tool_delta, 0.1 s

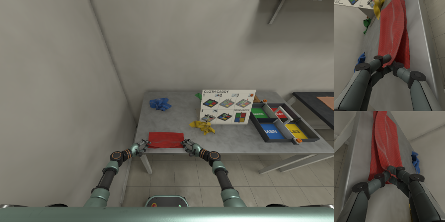R 122 774 361, -67 41 62, 0 -83 56, 0, tips 0 -6 146, 12 4 147, -12 5 147. L -138 775 362, 67 41 62, 1 83 -56, 0, tips 0 5 146, 12 -4 148, -12 -1 147. Base. Head 0 49. Camera 1610, 0 75 66, 100 0 0

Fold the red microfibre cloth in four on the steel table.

R502491497497500497500t500519490i500486493m500487494 L502509497503500503500t500481490i500517492m500512494 B500500500
